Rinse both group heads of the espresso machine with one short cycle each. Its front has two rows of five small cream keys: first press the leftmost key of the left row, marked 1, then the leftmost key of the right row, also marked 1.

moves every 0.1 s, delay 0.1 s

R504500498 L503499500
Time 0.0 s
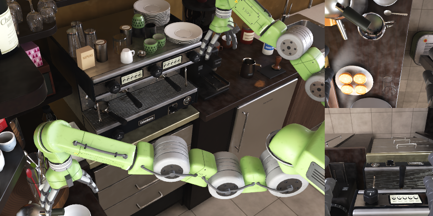C540 R561676558500600500418500443126t518426647i518574647m482574647r482426647e617641511 L435711405500600500582500557126t518574647i518426647m482426647r482574647e510671407

Lt500492503i500504502m500504502r500496502
Lt500463510i500514506m500514506r500486506
L504499499t500431507i500537510m500537510r500463510
Lt500410489i500557507m500557507r500443507
Lt500424476i500545504m500545504r500455504
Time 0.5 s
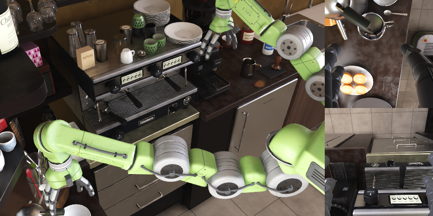C540 R561676558500600500418500443126t518426647i518574647m482574647r482426647e617641511 L435711405500600500582500557058t518522657i518448655m482448655r482552655e510670407

Lt500456479
Li500514499
Lt499487490i500520498m500509498r500491498
Lt494496496i500528489m500517489r500483489
Lt487511501i500526472m500509473r500491473
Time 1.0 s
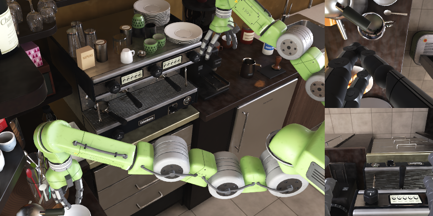C540 R561676558500600500418500443126t518426647i518574647m482574647r482426647e617641511 L435711405500600500582500557000t518478644i518469658m482488655r482512655e510670407

Lt484521502i500521456m500501459r500499459
Lt488519501i500513460m500495462r500505462
Lt496509500i500501476
Lt498505499i500495494m500497493r500503493
Lt499503500i500497497m500498497r500502497
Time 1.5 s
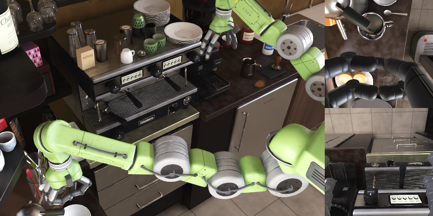C540 R561676558500600500418500443126t518426647i518574647m482574647r482426647e617641511 L435711405500600500582500557000t501498646i518489613m482490610r482510610e510670407

Lt499502500i500499496
R505501501 L505499505500502502500i500500496
R509501505500502501500 L508499513500504504500t500499500e505518508
R514501511500504501500 L512500524499507506500
R519501516500505500500 L517499535499510509500t500499500i500501499
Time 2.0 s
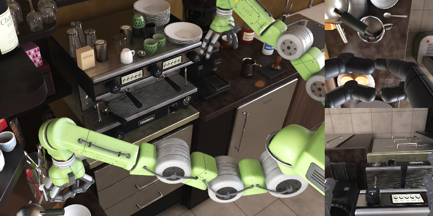C540 R562676560500600500416500445126t518426647i518574647m482574647r482426647e618641512 L437711408496600500584503553000t500500646i518488609m482489609r482511609e512674408

R523501519500505500500 L521498544499513512500t500500501
R526501521500506500500 L523498550499515513500
R527500521501506500500 L523499554499516514500
R527500520501506500500 L523500554499517515500e526534525
R525500518500506500500 L522500554499517514500
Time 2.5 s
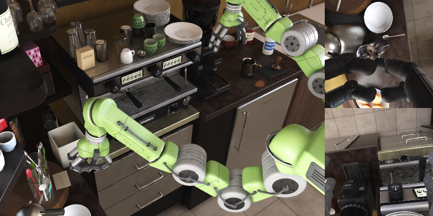C540 R574676571500600500411500454126t518426647i518574647m482574647r482426647e623641517 L446711434472596501592526530000t500500647i518489608m482489609r482511609e525692420

R523500515500506500500 L522500554499517514500
R518500511500504500500 L522500553499517514500
R513501507500503500500 L522500553499517514500
R509500503 L522500554500517515500
L522501554500517515500
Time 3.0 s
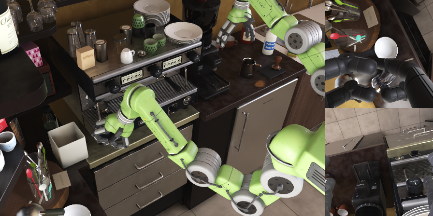C540 R582676579500600500408500462126t518426647i518574647m482574647r482426647e628641522 L457711467447584514584554497000t500500647i518489608m482489609r482511609e540713434

R503500498 L522500553499516515500
L521500552499516514500
L521500552499517514500
L521500553499517515500
L521500553499517515500
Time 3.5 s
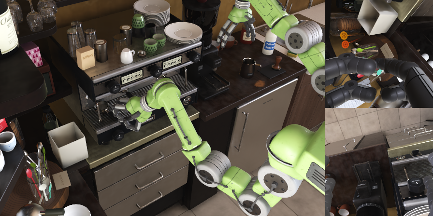C540 R583676579500600500408500462126t518426647i518574647m482574647r482426647e628641522 L467711493434569528565572475000t500500647i518489608m482489609r482511609e548723442

L522500553500517515500e518516511
L522501553500517515500
L521501552500517515500
L519500548499516514500
L516500541500514513500
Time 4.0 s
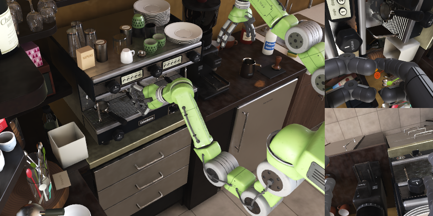C540 R583676579500600500408500462126t518426647i518574647m482574647r482426647e628641522 L477711523429551548532585458000t500500647i518489608m482489609r482511609e557732449

L512500531500511510500
L508500521500508507500
L505499511500505504500
L502499503
L501499499
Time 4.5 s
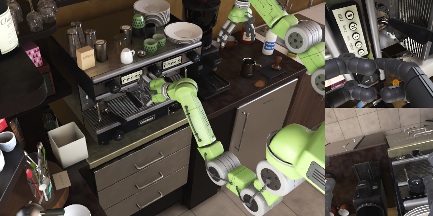C540 R583676579500600500408500462126t518426647i518574647m482574647r482426647e628641522 L482711536431542559514587453000t500500647i518489608m482489609r482511609e560735452

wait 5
L501499498
hold
hold
hold
L494497501
L486495503
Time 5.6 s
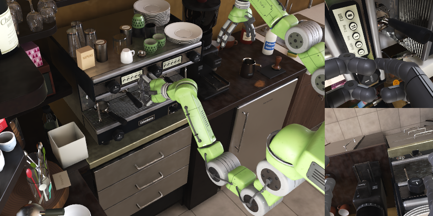C540 R583676579500600500408500462126t518426647i518574647m482574647r482426647e628641522 L482711536431542559514587454000t500500647i518489608m482489609r482511609e560735451

L479495506
L477496510
L480496512
L486497513
L490498512501500500500
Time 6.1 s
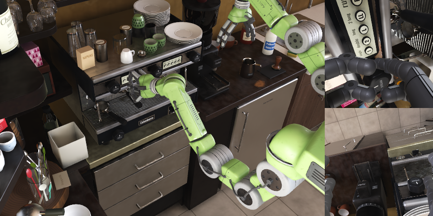C540 R582676579500600500408500462126t518426647i518574647m482574647r482426647e628641522 L471709541431542559514587453000t500500647i518489608m482489609r482511609e553730456

L493499510
L495498509
L496499508500500500500
L497499505
hold
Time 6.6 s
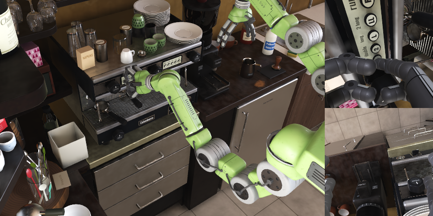C540 R583676579500600500408500462126t518426647i518574647m482574647r482426647e628641522 L467709547431542559515588454000t500501647i518489608m482489609r482511609e550726459

L501500498
L506500491
L514500484
L523499480500501500500
L536498485500502500500
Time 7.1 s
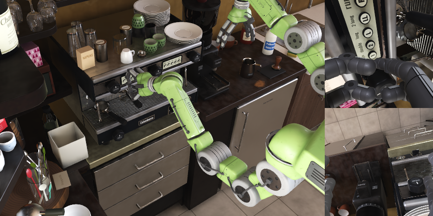C540 R582676580500600500408500462126t518426647i518574647m482574647r482426647e628641522 L472710542432542559514588454000t500500647i518489608m482489609r482511609e553730456

L545498493500502500500
L548499505500502500500
L546500516500502500500
L543500524500502500500
L540500527500502500500
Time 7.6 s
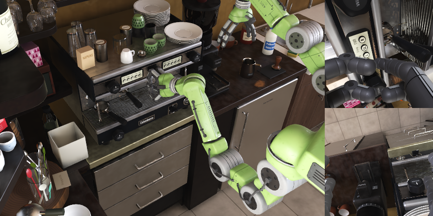C540 R583676579500600500408500462126t518426647i518574647m482574647r482426647e628641522 L493709544434542562512588454000t500500647i518489608m482489609r482511609e563734455

L539500528500502500500
L538499527500502500500
L534499523500502500500
L528499519500502500500
L519500513
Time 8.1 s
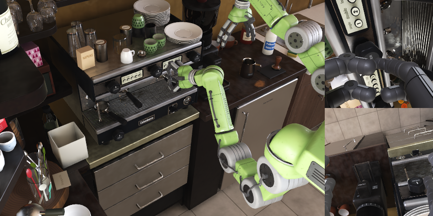C540 R583676579500600500408500462126t518426647i518574647m482574647r482426647e628641522 L514710560436542564511588453000t500500647i518489608m482489609r482511609e573732463

L513499509500501500500
L506500504
hold
L500499498
hold
